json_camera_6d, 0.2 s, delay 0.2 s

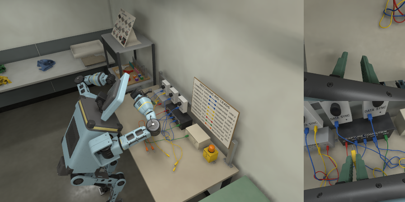R 15 16 1694, 64 32 70, 49 53 -69, 9. L -287 -53 1945, 37 68 63, 19 61 -77, 31. Base. Camera 1310, -4 -78 -63
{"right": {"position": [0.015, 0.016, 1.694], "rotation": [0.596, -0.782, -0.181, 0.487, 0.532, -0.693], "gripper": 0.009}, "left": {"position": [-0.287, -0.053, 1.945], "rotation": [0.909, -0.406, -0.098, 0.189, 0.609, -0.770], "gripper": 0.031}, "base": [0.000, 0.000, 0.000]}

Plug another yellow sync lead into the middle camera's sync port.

{"right": {"position": [0.056, 0.031, 1.770], "rotation": [0.657, -0.736, -0.166, 0.434, 0.549, -0.714], "gripper": 0.000}, "left": {"position": [-0.287, -0.053, 1.945], "rotation": [0.908, -0.406, -0.099, 0.189, 0.609, -0.770], "gripper": 0.031}, "base": [0.000, 0.000, 0.000]}
